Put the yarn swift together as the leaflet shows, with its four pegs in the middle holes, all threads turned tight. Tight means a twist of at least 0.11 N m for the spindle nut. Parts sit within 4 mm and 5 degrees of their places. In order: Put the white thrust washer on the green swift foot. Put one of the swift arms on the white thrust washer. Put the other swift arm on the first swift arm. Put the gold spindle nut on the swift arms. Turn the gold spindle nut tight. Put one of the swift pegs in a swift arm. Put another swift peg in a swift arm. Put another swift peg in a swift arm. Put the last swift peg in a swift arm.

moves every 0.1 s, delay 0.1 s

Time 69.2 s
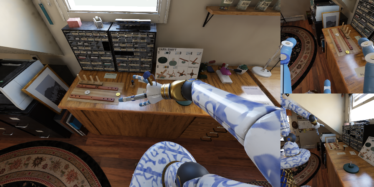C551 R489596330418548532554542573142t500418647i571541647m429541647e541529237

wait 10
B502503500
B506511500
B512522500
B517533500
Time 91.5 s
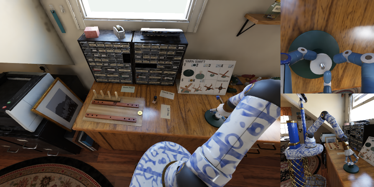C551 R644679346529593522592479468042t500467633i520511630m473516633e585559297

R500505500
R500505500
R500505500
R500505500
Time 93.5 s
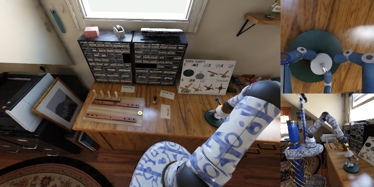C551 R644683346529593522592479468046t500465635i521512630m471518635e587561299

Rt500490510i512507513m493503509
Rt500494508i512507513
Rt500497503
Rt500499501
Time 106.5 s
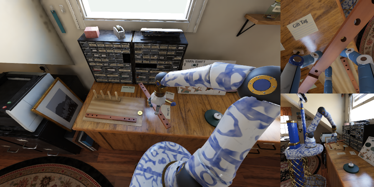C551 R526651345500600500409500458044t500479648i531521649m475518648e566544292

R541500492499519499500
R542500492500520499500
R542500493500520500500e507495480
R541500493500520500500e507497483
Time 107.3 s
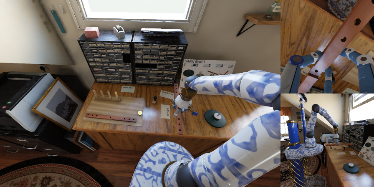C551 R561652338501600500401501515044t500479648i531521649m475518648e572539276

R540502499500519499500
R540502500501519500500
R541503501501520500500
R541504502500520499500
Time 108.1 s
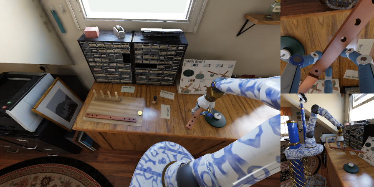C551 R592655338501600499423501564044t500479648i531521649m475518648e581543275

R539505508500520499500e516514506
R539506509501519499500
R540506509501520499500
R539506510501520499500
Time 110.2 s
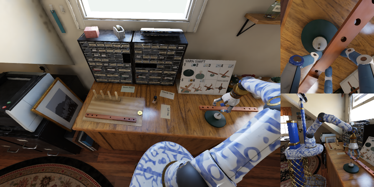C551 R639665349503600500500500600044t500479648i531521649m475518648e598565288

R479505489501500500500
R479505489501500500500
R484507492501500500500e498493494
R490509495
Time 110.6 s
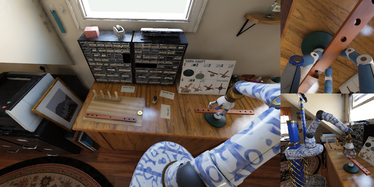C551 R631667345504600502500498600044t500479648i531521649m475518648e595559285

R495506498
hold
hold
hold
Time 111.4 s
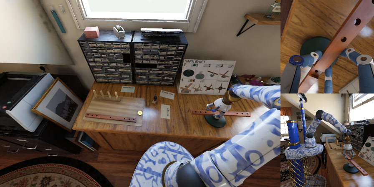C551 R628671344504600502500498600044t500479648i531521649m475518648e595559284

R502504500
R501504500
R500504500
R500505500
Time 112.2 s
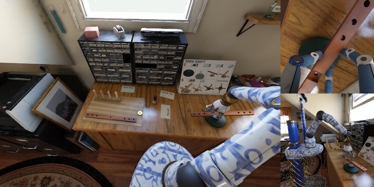C551 R629674344504600502500498600043t500479648i531522649m477519647e597561286

R501502498
R502502499
R502502501
R500500500500500500500
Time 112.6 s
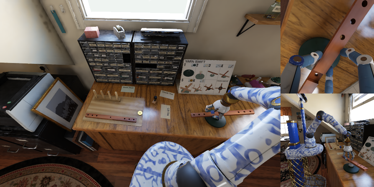C551 R629675344504600502500498600043t500479648i531522649m478519647e597561286

R501500500
hold
hold
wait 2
R501499501500500504500
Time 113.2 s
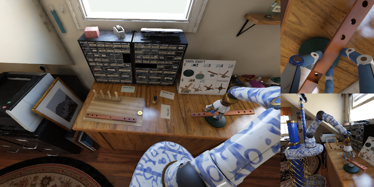C551 R629674344505600502500498600043t500479648i532522649m478519647e597561286

R501497501500500507500
R502495500500500510500
R501494499499500512500
R501495499499500511500
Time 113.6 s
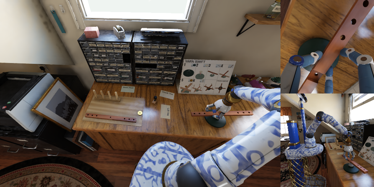C551 R629673344496600502500498600043t500479648i531522649m477519647e600563284

R500496499500500508500
hold
hold
hold
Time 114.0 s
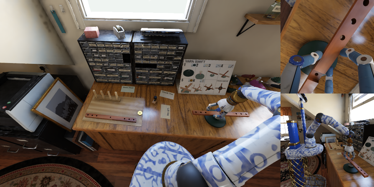C551 R629672344484599502501498600043t500480648i531522649m477520647e603567282

R500500500
R500501501
R499501501
R498500500
R498500499
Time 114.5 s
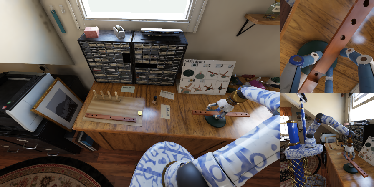C551 R629672344484599502501498600043t500479648i531522649m477519647e604568283

R498500498
R499499498
R500499498
hold
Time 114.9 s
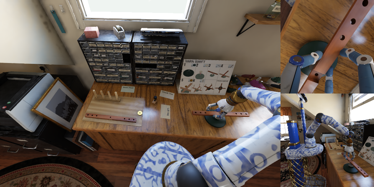C551 R628672344485599502501498600043t500480648i531522649m477520647e603567282

R500500499
R501500500
hold
R500499501
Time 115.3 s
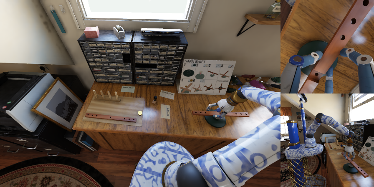C551 R629672344484599502500498600043t500480648i531522649m477520647e604568282

R499499501
hold
R498500500
R499500499
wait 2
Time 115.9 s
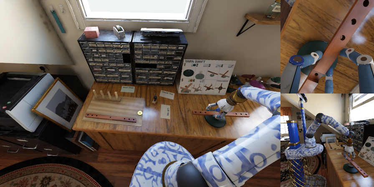C551 R628672344484599502501498600043t500480648i531522649m477519647e603568282

hold
R499501499
R499504499
R500505499
R500506500
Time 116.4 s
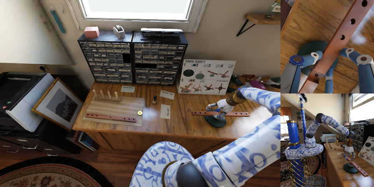C551 R629673344485599502501498600043t500480648i531522649m478520647e604568283

R499506500
R499506500
R499505499
R500506499
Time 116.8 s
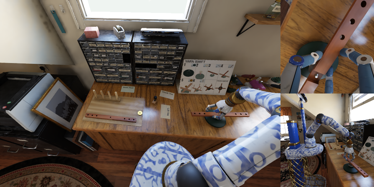C551 R629676344485599502501498600043t500480648i531522649m478520647e604569283

R500507500
R500498500500500500500
R500494500500500500500
hold
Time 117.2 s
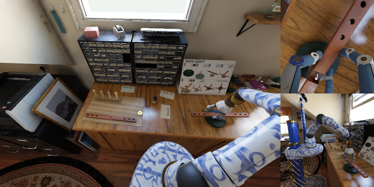C551 R629676344485599502500498600042t500480648i531522649m478520647e604570283

hold
hold
hold
R500501501
R500502502
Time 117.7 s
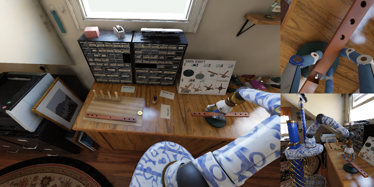C551 R629676344485599502500498600042t500480648i531522649m478520647e604569283

R499501501
R497500500
R497500498
R497500497
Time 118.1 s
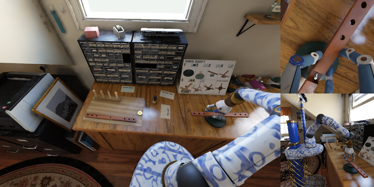C551 R628677344485599502501498600042t500480648i531522649m477519647e604570284

R499499496
R500499497
R501500498
R502500499
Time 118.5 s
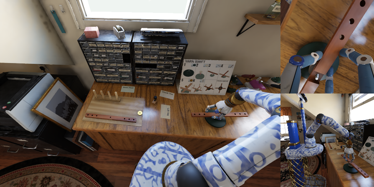C551 R628676343485599502500498600042t500480647i531522649m478520647e604569283

R502500501
R501499502
R500499502
R499499502
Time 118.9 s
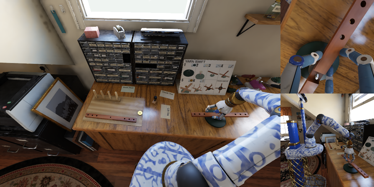C551 R629677344484599502500498600042t500480648i531522649m478520647e605570284

R497500501
R497500500
R499499499
R500499498
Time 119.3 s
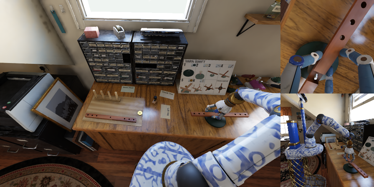C551 R628677344485599502500498600042t500480648i531522649m477520647e604570284

hold
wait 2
R500500499
R500502499
R500504500
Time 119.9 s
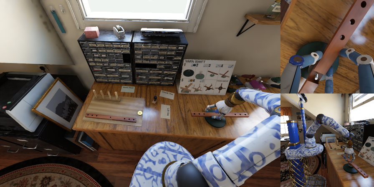C551 R629677344485599502500498600042t500480647i531522649m478520647e604570283

R499505500
R499505500
R500504499
R500503499
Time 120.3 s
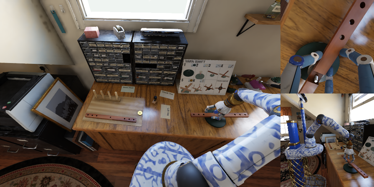C551 R628678344485599502500498600042t500480647i531522649m478520647e605570284

hold
hold
hold
Rt500495499i502494499m494503500
Ri503493499m495503500
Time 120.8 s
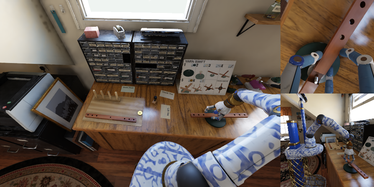C551 R629679344485599502500498600042t500480647i531522649m478520647e605571284

Rm495503500
Rt500495498i503494498m496502500
Rt500495498i501497498m499500500
Rt500495498i498500498m501499500
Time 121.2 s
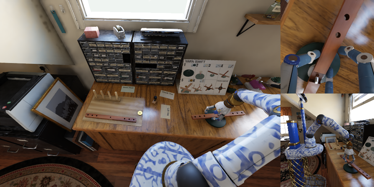C551 R629679343485599502500498600051t500473646i534514647m472523647e605571284

R500501500t500490501i495503499m502499500
Rt500489502m500497500
R500500500t500492502m499496500
Ri499501501m498496500
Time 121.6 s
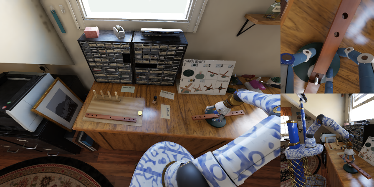C551 R629680344485599502500498600055t500462646i530517646m473521647e605571284

hold
hold
hold
hold
R500494501t500497498i507504498m491503498
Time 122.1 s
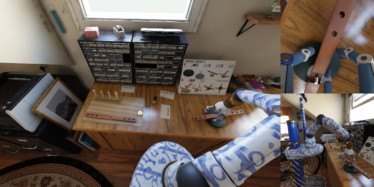C551 R629679344485599502500498600056t500460647i530517647m471518647e605571284

R500487502
R498477501i507504499
R493470500t500499500
R476473500m499501500
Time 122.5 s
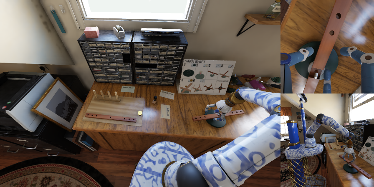C551 R628674344485599502500498600067t500457645i536521645m464521646e603568283

R460479500499501500500
R450483500
R447485499499501499500
R446487499e474476498
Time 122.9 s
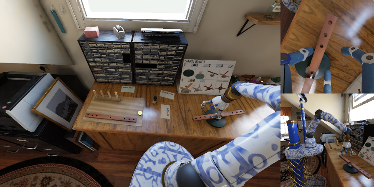C551 R614664344486599502502498600070t500457645i537522646m463521645e595557282

R446488500499501499500e475479498
R446489500
R444490500499501500500
R444491499499501500500
